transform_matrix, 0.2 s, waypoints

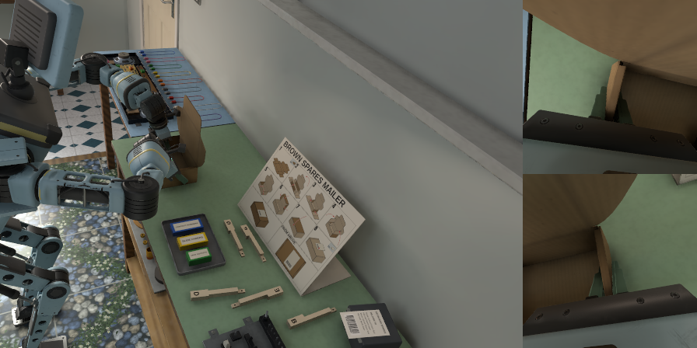R 597 -122 25, 60 -1 -80, -3 -100 0, 9. L 602 86 19, 26 0 -97, -2 -100 -1, 13. Base. Camera 173 -1268 1017, 44 66 -61, 88 -45 14
right matrix: 0.798 -0.026 0.603 0.597 -0.023 -1.000 -0.013 -0.122 0.603 -0.004 -0.798 0.025; gripper: 0.009
left matrix: 0.965 -0.019 0.262 0.602 -0.019 -1.000 0.000 0.086 0.262 -0.005 -0.965 0.019; gripper: 0.013
base: 0.000 0.000 0.000

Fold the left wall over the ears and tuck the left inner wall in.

right matrix: 0.788 -0.031 0.614 0.595 -0.025 -1.000 -0.018 -0.123 0.615 -0.001 -0.789 0.008; gripper: 0.008
left matrix: 0.841 -0.023 0.540 0.600 -0.016 -1.000 -0.017 0.085 0.540 0.006 -0.842 0.023; gripper: 0.011
